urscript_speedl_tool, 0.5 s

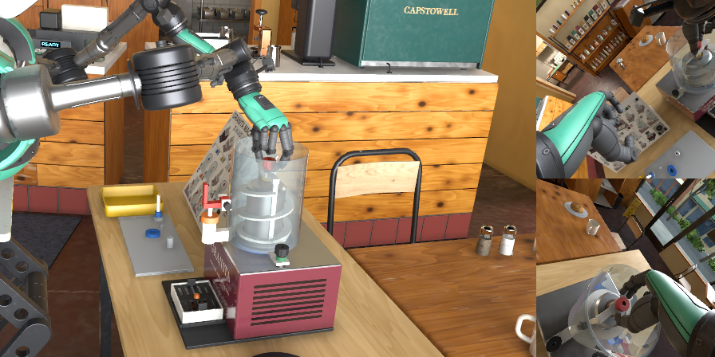R 40 446 1281, 1 100 1, 78 0 -62, 34, tips 14 23 124, 24 72 126, 6 72 125, -10 40 66, -22 39 60. L -128 369 1522, 0 100 0, -99 0 -14, 29, tips 16 -16 107, 16 -78 108, 6 -44 74, -10 -40 66, -22 -39 60. Base. Camera 790, 3 36 93, 100 -8 0

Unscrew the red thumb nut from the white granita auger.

speedl(in_tool([0.000, 0.000, 0.000, 0.01, 0.00, 0.67]), a=5) # right
rq_move(195) # right
set_thumb([0.001, 0.012, 0.000]) # right
set_index([0.000, -0.008, -0.001]) # right
set_middle([0.001, -0.015, 0.000]) # right
set_ring([0.000, 0.000, 0.000]) # right
set_little([0.000, 0.000, 0.000]) # right
speedl(in_tool([0.000, 0.000, 0.000, 0.00, 0.00, 0.00]), a=5) # left
rq_move(177) # left
set_thumb([0.000, 0.000, 0.000]) # left
set_index([0.000, 0.000, 0.000]) # left
set_middle([0.000, 0.000, 0.000]) # left
set_ring([0.000, 0.000, 0.000]) # left
set_little([0.000, 0.000, 0.000]) # left
set_base([0.000, 0.000, 0.000])
